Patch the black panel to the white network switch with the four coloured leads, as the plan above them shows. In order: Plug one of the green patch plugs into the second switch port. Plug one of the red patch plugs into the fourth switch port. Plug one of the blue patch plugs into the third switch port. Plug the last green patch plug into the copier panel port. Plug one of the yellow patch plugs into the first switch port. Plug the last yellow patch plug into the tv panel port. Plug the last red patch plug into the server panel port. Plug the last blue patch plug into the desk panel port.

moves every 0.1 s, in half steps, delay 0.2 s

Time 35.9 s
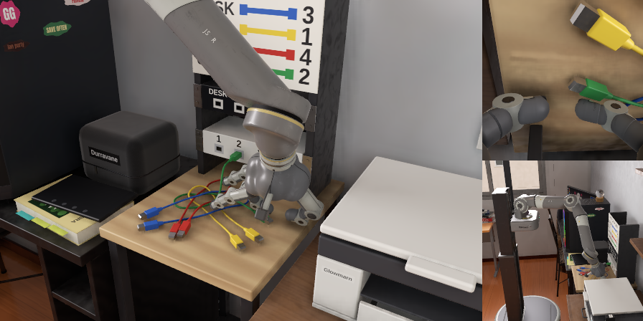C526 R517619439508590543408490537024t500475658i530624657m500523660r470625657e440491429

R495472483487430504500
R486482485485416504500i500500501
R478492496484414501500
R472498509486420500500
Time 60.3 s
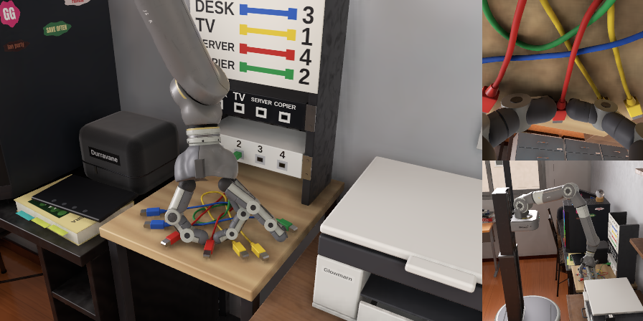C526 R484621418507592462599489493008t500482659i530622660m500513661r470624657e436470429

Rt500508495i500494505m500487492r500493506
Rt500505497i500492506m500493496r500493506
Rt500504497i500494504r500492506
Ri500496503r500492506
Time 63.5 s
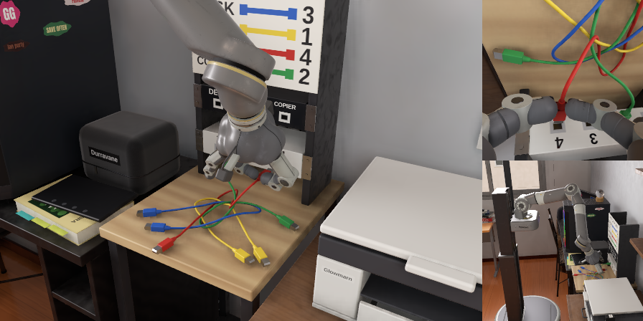C526 R507600441513587548414486550007t500483658i530595676m500513660r470594676e429475439

R511508516t500506496i500499500m500490494
R505502507t500506497m500491495
hold
Rr500501499
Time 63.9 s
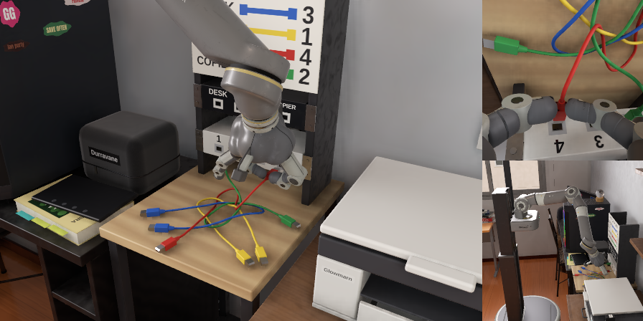C526 R511603446512586549413485547007t500482658i530594677m500513660r470594677e431480439

R500500500i500501500
hold
hold
hold
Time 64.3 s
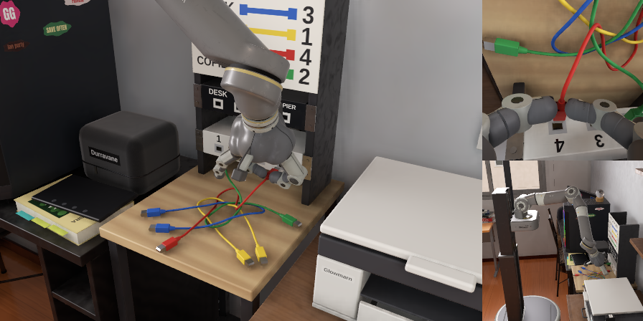C526 R511603446512586549413485548007t500482658i530594676m500512660r470594676e431480439

hold
hold
hold
R502498502498500498500
R505498507497500495500
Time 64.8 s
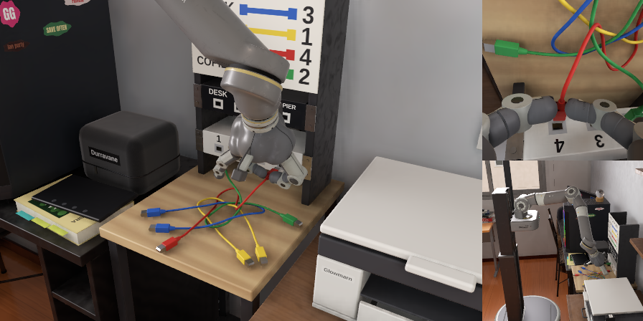C526 R511603446512586549413485548007t500482659i530595676m500512660r470595676e431480439

R506498511497500495500
R506500513
R507500509
R505498507t500508496m500488494
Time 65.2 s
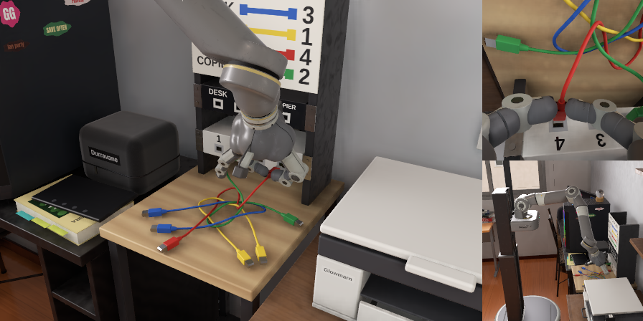C526 R512603448515587548413488548007t500482659i530595676m500512660r470595676e430480440

R505498509t500509495m500486492
R505498509t500510494m500484491
R503500507t500512493m500482489
R503500507500500500500t500513492m500480488
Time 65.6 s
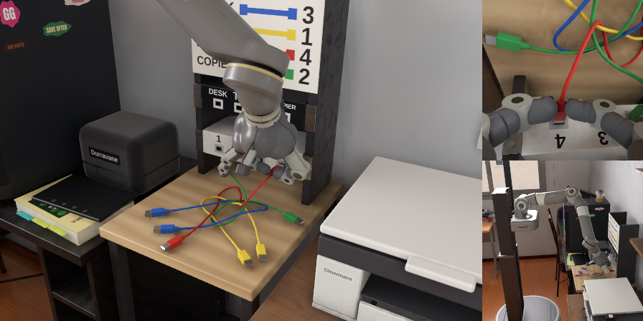C526 R513603450515587548413488548007t500483659i530594677m500512661r470595676e429481441

R503500507500498500500t500514491m500478486
R505498507500498500500
R505498509500494500500
R507500509500490500500
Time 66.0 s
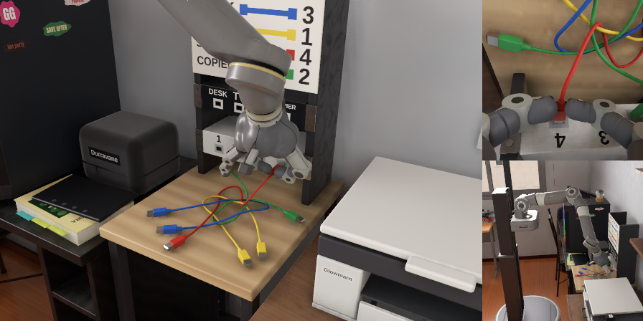C526 R514603451514587548412489546007t500483659i530593677m500512660r470595676e430481441

R506500511502490500500
R504500513502490500500
R506498515500492500500
R505500517
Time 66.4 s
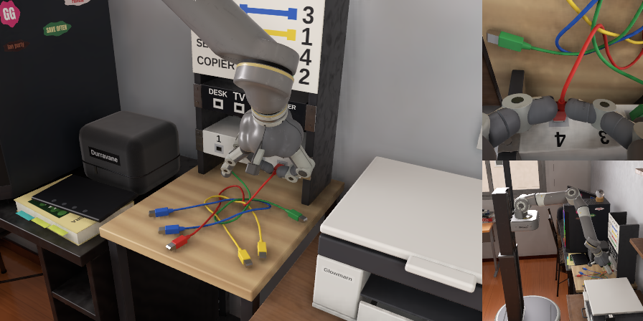C526 R515603451511587549409489541007t500483659i530594677m500512661r470595676e431482439

R505500519
R507500521
R508500524
R508500524
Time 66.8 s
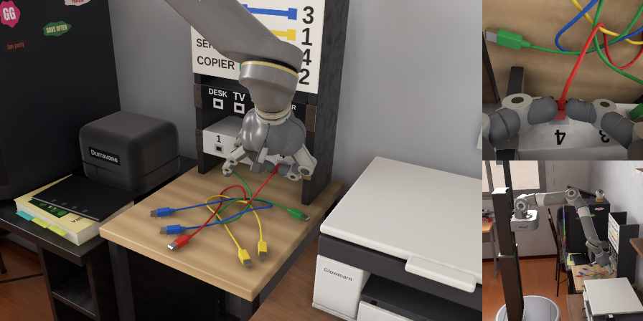C526 R515602452510587548408489538007t500483658i530594677m500513661r470595676e432483439

R508500522
hold
hold
hold
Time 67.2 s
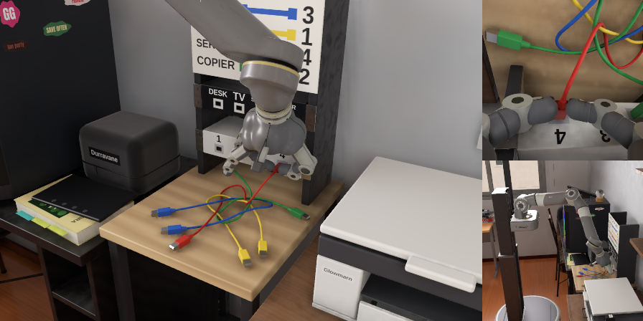C526 R516602453510587548408489538007t500483658i530594677m500513661r470595676e432484439

R510498524
R510498526
R511500528
R513500529
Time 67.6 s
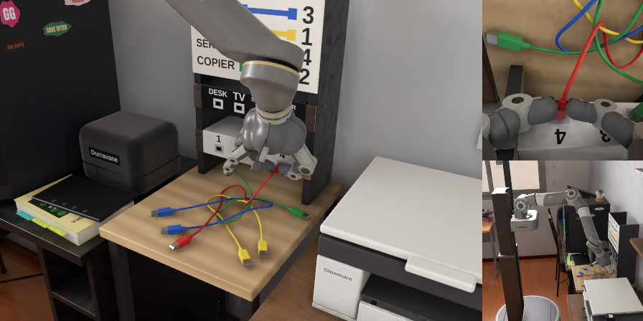C526 R516602453509587548408489538007t500483658i530594677m500513661r470595676e432484439

hold
hold
hold
R507498519
R500498510
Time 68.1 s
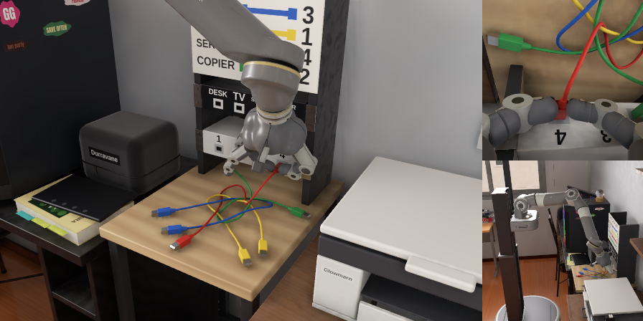C526 R516603453509587548408489538007t500483658i530594677m500514660r470595676e432484439

R497498504
R494498499t500514492
R494498499t500509494i500508496m500485490r500508497
Rt500500498i500520488m500498496r500520489
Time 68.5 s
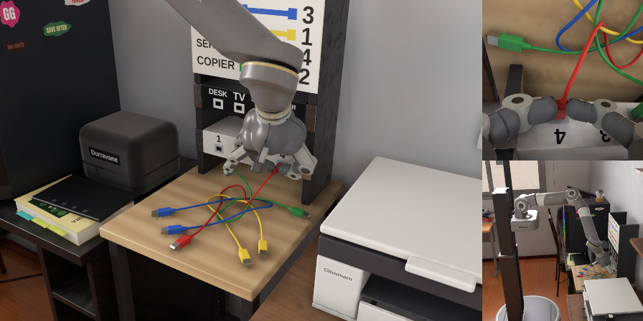C526 R516603453510587549408489538007t500483658i530594677m500513661r470595676e432483439

R496500499t500493499i500521487m500508499r500522487
Rt500493500i500518488m500510500r500516489
R498500500t500493500i500514489m500510501r500512490
Rt500497500i500509493m500505500r500505495
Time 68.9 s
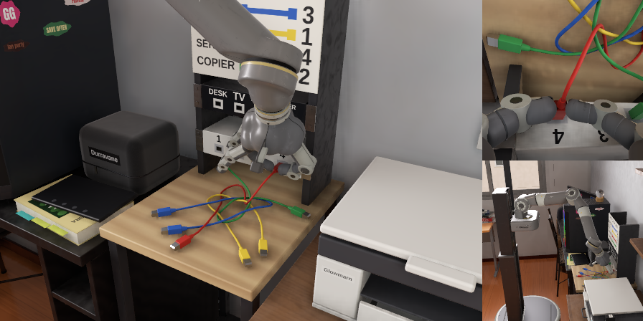C526 R515602453510587549408489538010t500481657i530609668m500514659r470612667e432483439

Rm500501500
R498500498i500503498r500505496
R494496489e495496503
R484490477e495490503
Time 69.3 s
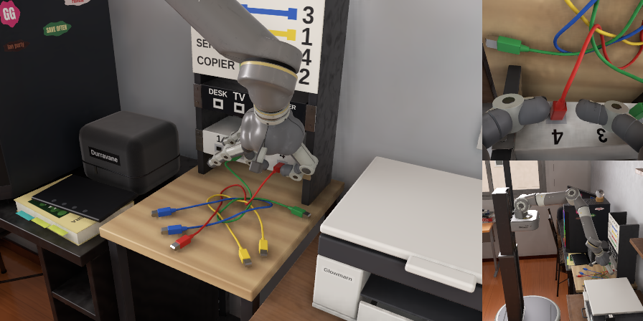C526 R515602453510587549408489538025t500475657i530623658m500523660r470618662e432483439

R469478458498500502500r500504496e487468504
R455466444493502503500e481454507
R436456445487504504500r500503497e457446525
R419454450477508506500r500503497
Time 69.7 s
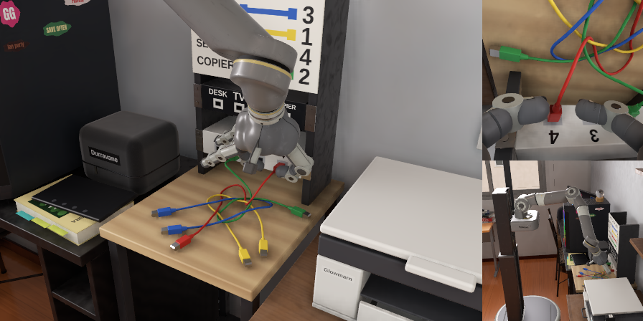C526 R511600447509587548408489538024t500475658i530625657m500523660r470622659e430479439

R405458460466512510500
R400464465459514515500
R421476473465510512500
R450486481476506508500r500503497
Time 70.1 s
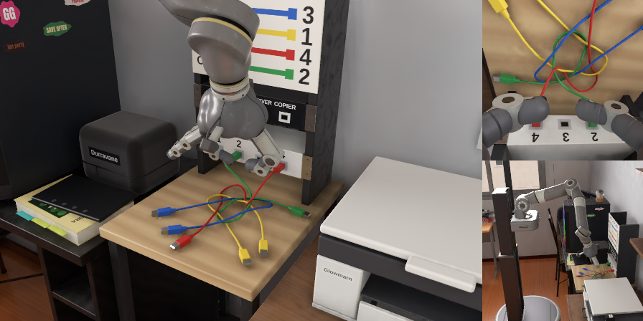C526 R494591436508594533411492546024t500475658i530625657m500523660r470621660e416467447

R477494492487504506500
hold
Rr500503497
hold
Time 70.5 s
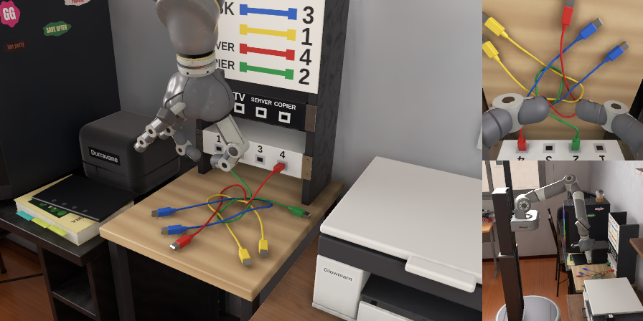C526 R482587431504599515415495552024t500475658i530625657m500523660r470620661e404464454

R500500500500502500500r500503497
R498502498502510498500r500506494e498502502
R494504497507520495500
R489506496514538488500
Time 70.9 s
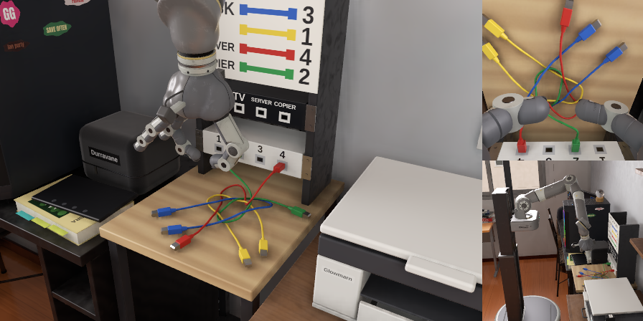C526 R482587431503599515415495553024t500475658i530625657m500523660r470618663e404465454

R485506493519556483500e475476502
R482508489518568477500e462480510
R482510489517574472500e446486519
R479510490513576472500e430502529
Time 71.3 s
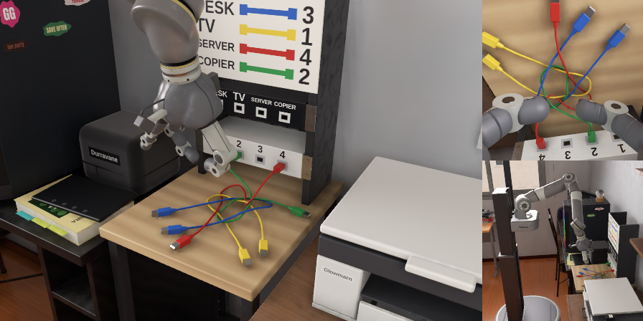C526 R480588430516596521433495574024t500475658i530625657m500523660r470619662e401462455

R479510490507576473500e413512536
R479510492502576478500e416510528
R478510496500576486500e435498515
R482510499499572492500e474474496
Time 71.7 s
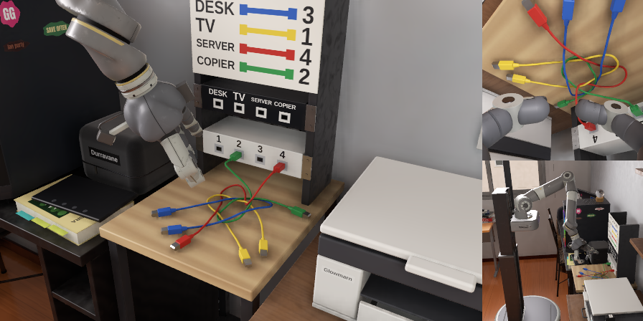C526 R477590428546588512484495598024t500475658i530625657m500523660r470619662e386461460

R486508502498566498500e523450471
R489506504498564500500
R491504507498564500500e567454454
R487506506500564500500e561476464
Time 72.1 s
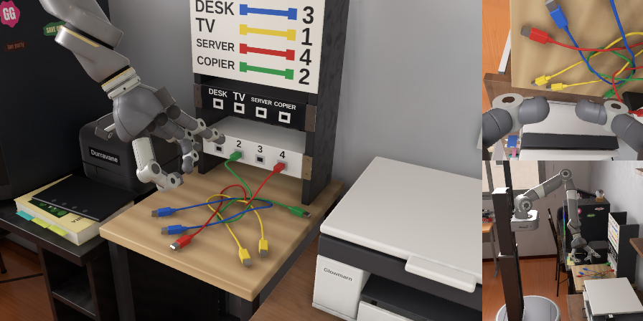C526 R472593426550585485538494593024t500475658i530624657m500523660r470619662e381456459

R481508505500568502500
R484506501500572500500
R486508502500576500500
R485510506502578502500
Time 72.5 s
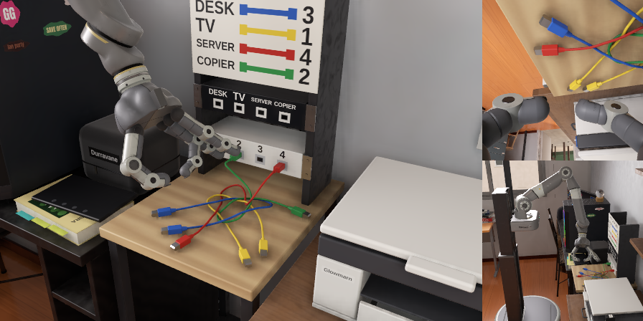C526 R469594426537585462578494562024t500475658i530624657m500523660r470619662e394450451

R486510510506580501500
R490512510508580499500
R493512515510578500500
R495512519511578498500
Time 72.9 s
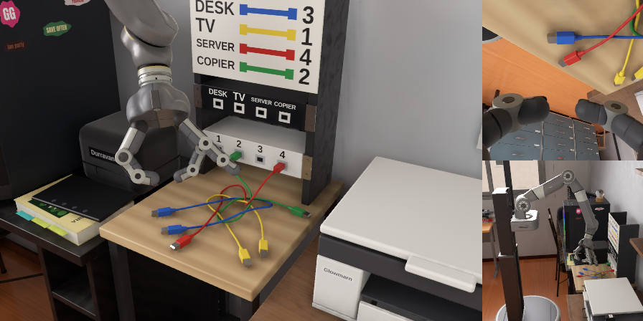C526 R464596427509586449600494507024t500475658i530624657m500522660r470619662e405454448

R496510522509580493500
R498512524507580493500
R503516529505580495500
R508520536503578494500
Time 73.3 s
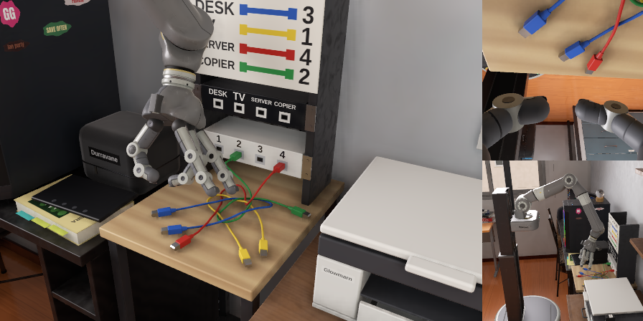C526 R462599432482589458585493448024t500475658i530624657m500522660r470619662e415459444

R512526539501568496500
R510528534500554498500
R508526522500534500500
R505520509500518500500
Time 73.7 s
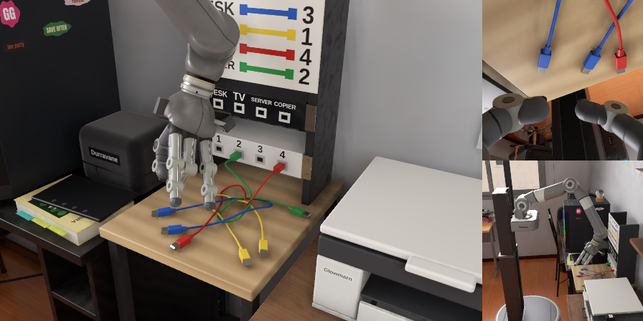C526 R463603440466591475542491410024t500475658i530624657m500522660r470619662e422466442

R502512502
hold
hold
R500512500500500498500
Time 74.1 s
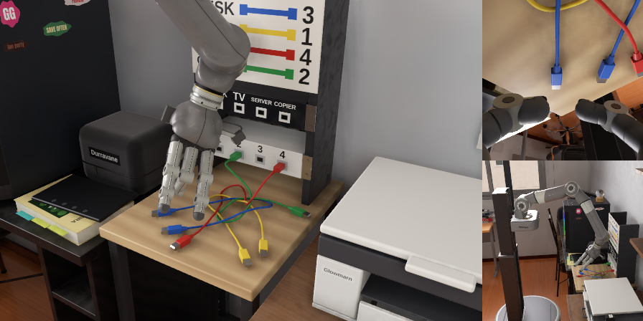C526 R464607444462591481526491404024t500475658i530624657m500523660r470619662e425472442

R500528500501502496500
R498542500499502496500
R500546500499500496500
R500540502
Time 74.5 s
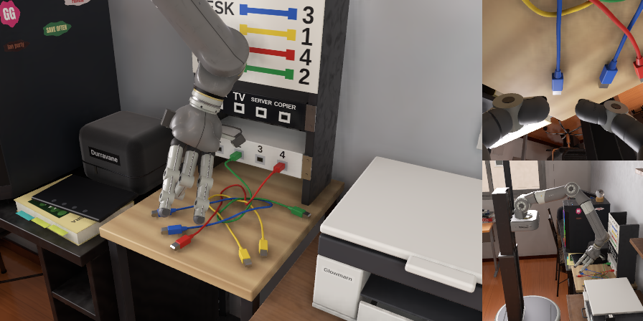C526 R464611444463591482525491404024t500475658i530624657m500523660r470619662e425473442

R500532500
R500522498
R500512500
hold
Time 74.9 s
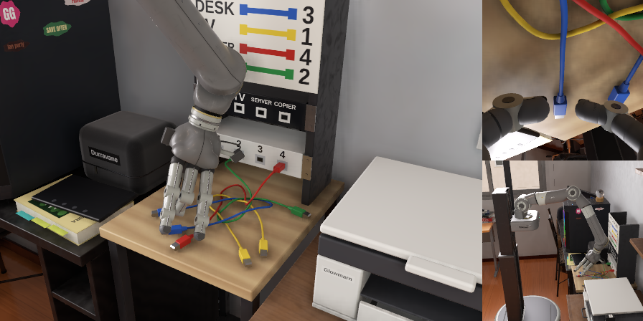C526 R464619444465592481525490404024t500475658i530624657m500523660r470619662e426480444

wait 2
Rt500504500m500496500
Rm500495500
Rt500504500m500495500
Rt500503500m500495500
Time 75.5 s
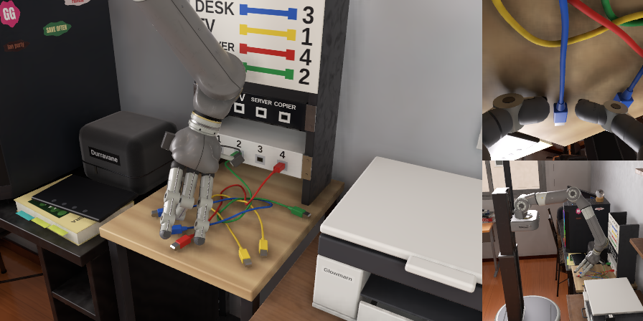C526 R464621444465592481525490404023t500476657i530624657m500522660r470619662e426481444

Rt500503500m500495500
Rt500503500m500495500
Rt500504500m500495500
Rt500504500m500495500
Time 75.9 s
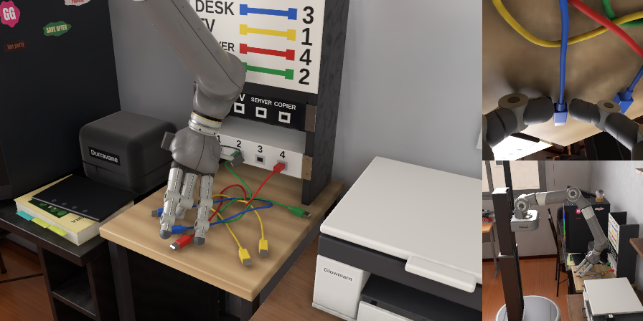C526 R464621444465592481525490404012t500480658i530624657m500515660r470619662e426481444

Rt500499500m500499500
Rt500503497i500497502m500493495r500504496
Rt500508495i500493506m500486491r500501499
Rt500512493i500492506m500482488r500497503
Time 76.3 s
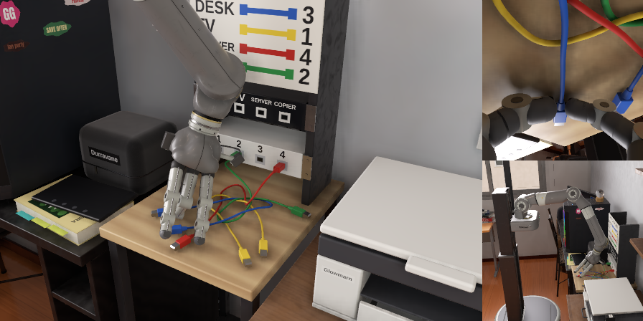C526 R464621444465592481525490404007t500482658i530624657m500512661r470619662e426481444

Ri500492506m500482489r500495504
Rt500513493i500492506m500481489r500494504
Ri500492505r500494504
Ri500492505r500495503
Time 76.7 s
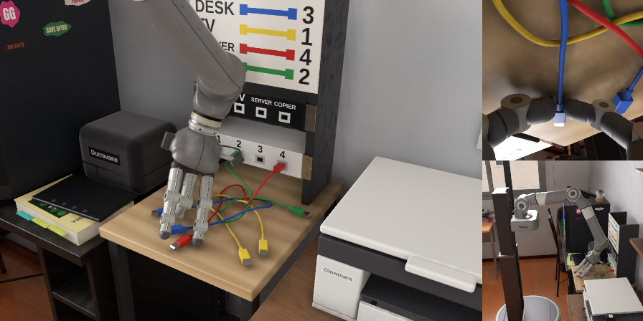C526 R464621444465592481525490404007t500482658i530616664m500512660r470615665e426481444

Rt500513492i500492505r500494504
Ri500492505r500493504
R498494500
R498484498i500492505
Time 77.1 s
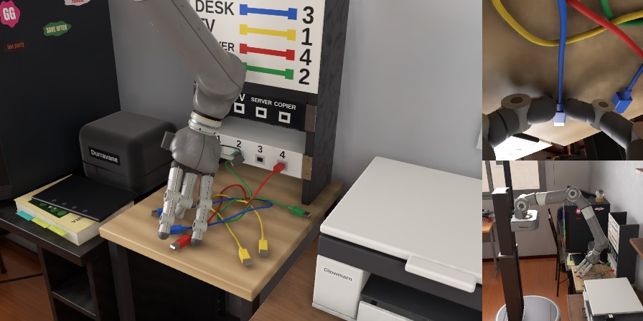C526 R464621444465592481525489404006t500482659i530610667m500511660r470608670e426481444

R497470493502490500500i500492505r500496502
R498460488502478502500i500491504
R497458481501460504500i500493504r500496502
R498460475499442504500
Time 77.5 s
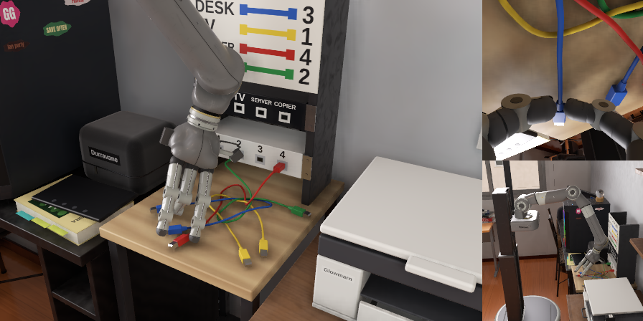C526 R463617443466592480528490404006t500482659i530602673m500511660r470601674e425478444

R497464471499430504500
R497470471499422506500e475460504
R502474474497420506500
R510478479495420505500
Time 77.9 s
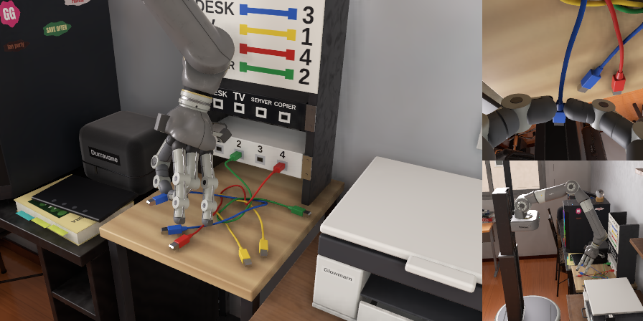C526 R463609438474591468564492424006t500482659i530596676m500511660r470598675e420469445

R515482486493420505500
R518486491491420503500
R520488491492422501500
R521490493494422499500
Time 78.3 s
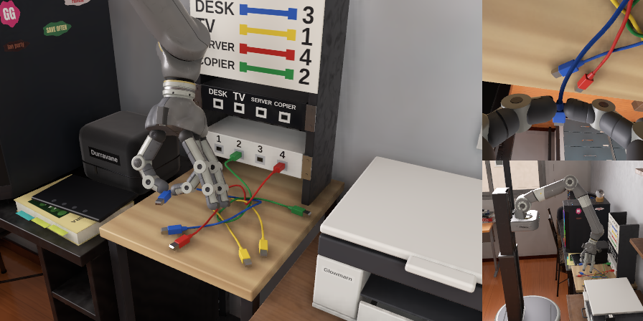C526 R465604433494590456597494475006t500482659i530595676m500511660r470598675e414461446

R521488493494420499500
R519490493492420499500
R523490496494420497500
R524492500496420497500
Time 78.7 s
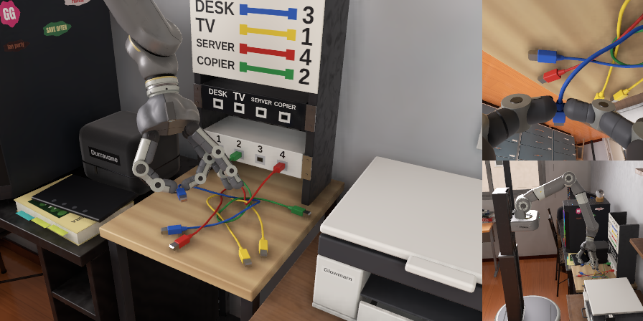C526 R471601431522588457593495536006t500482659i530595676m500511660r470598675e405456449

R526492502498422498500m500482489r500498500
R527492507500422500500
R527494509500420502500r500498501e469528527
R531494507500420500500e483538526
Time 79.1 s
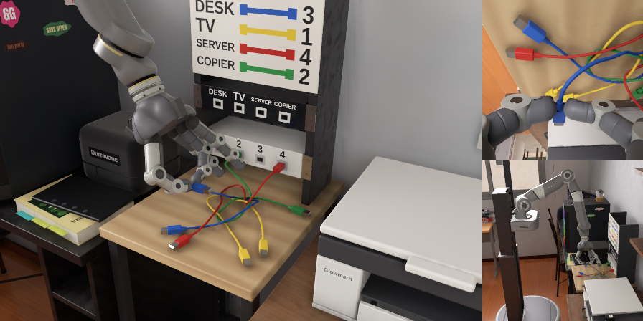C526 R477599431545586475555495583006t500482659i530595676m500511660r470597676e395455454

R533494508500420500500e505542517
R535494510500420502500e530536505
R536496516498420502500
R535500522495420503500
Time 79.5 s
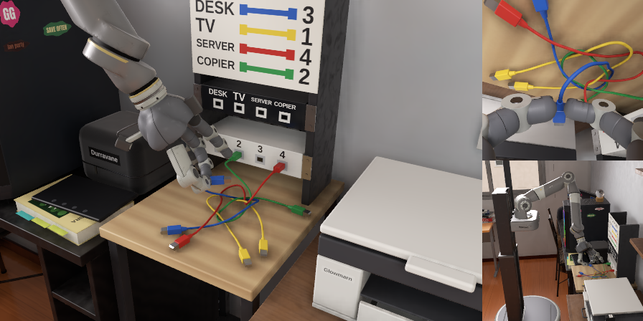C526 R483598434550587505496497600006t500482659i530595676m500511660r470595676e392461458

R534504526491422503500
R535504532489426502500
R534508536491440503500e536534492
R534514540494456501500
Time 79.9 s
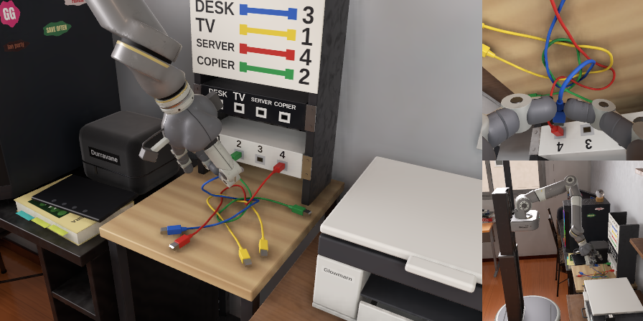C526 R490598440537589528439500579006t500482659i530595676m500511660r470595677e403467456

R530518540496474499500
R528516539
R519512530500498498500
R511508518
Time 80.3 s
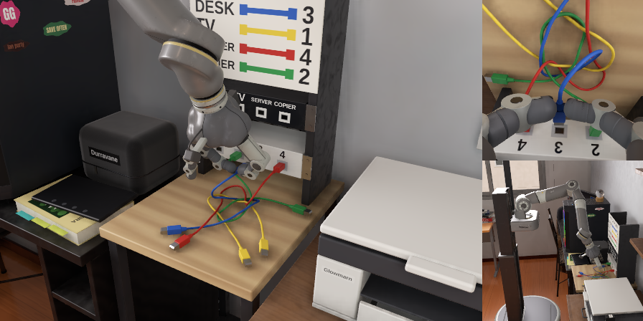C526 R497601448524591534415503552006t500482659i530595676m500511660r470595677e409475455

R507504509
hold
R500500500
hold
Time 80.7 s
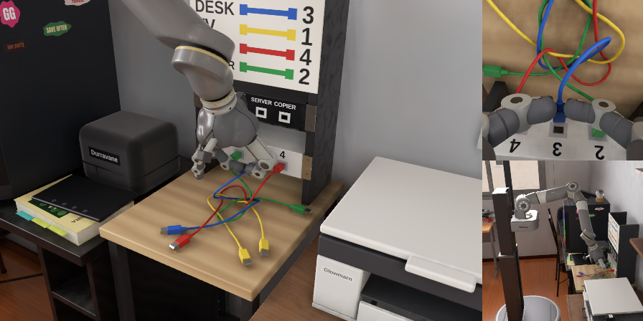C526 R500603453525591534414504552006t500482659i530595676m500511660r470595677e410477455

R500500500502500500500
R501500504504500501500
R503498507506500499500
R505498509
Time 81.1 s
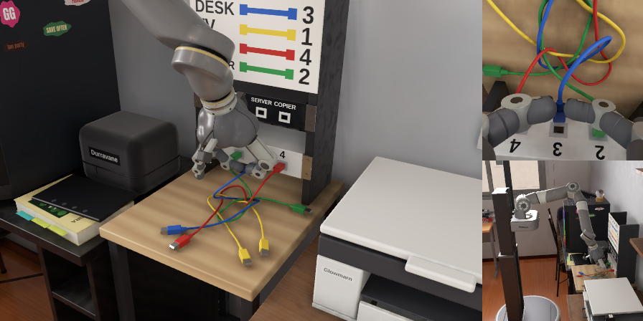C526 R500603453525591534414504552006t500482659i530595676m500511660r470595677e411477455

R506500511502500500500
R506500511
R505500507
R503500507
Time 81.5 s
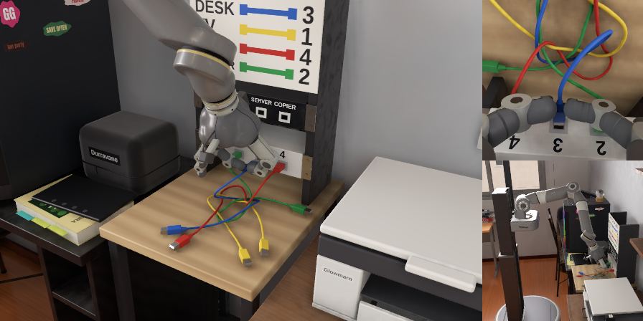C526 R501603455525589537414502552006t500482659i530595676m500511660r470595677e412477454

R503500507
R505500507
R505500507
R503500505500496500500
